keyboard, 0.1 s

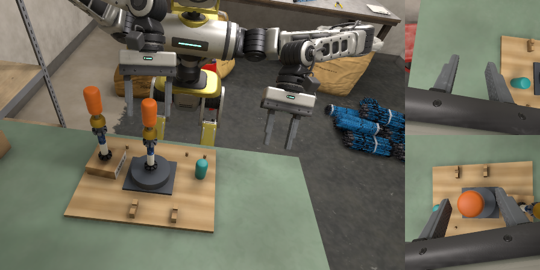R -72 360 428, 7 85 -52, -99 0 -12, 66. L 229 414 420, -11 77 -63, -98 0 17, 40. Base. Camera 607, 8 70 71, 99 -12 0

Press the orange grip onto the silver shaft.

R> r7 w4
